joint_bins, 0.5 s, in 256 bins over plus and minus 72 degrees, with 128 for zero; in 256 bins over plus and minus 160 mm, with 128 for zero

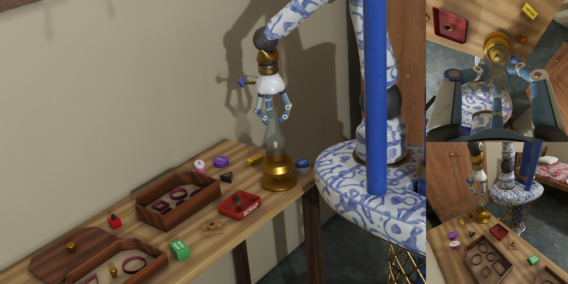R joints -13 4 13 125 -1 51 113, 362 144 231, 1 0 -100, 7 -100 0, 36, tips 0 -26 146, 23 14 145, -22 13 146. Torso joints 522. Base. Camera -974 1149 978, 78 -46 -43, -55 -82 -13

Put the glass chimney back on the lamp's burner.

128 128 128 128 128 129 128 72 128 108 137 150 141 140 106 142 141 128 128 128 128
